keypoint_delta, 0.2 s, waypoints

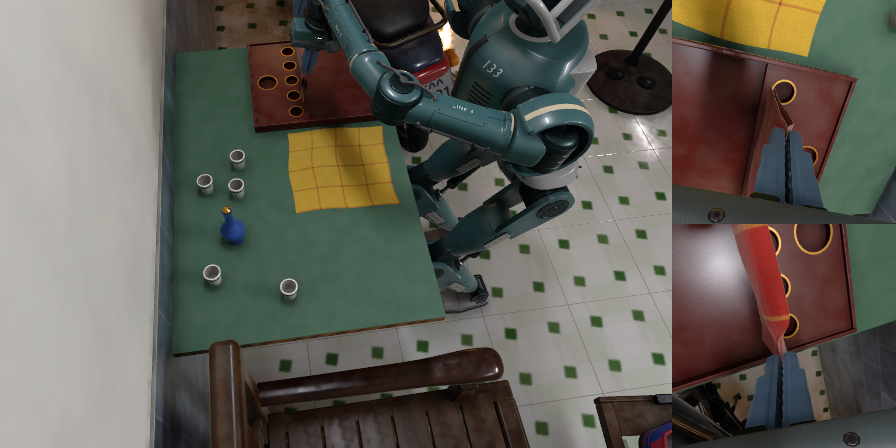R -91 906 1197, -24 97 -3, -96 -24 -14, 2. L -61 905 984, -24 97 -5, -96 -25 -14, 2. Base. Camera 1067, 1 86 51, 100 -1 0

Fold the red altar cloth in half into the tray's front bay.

R508506501494499500503501502 L507506502494498498503501500 B500500500
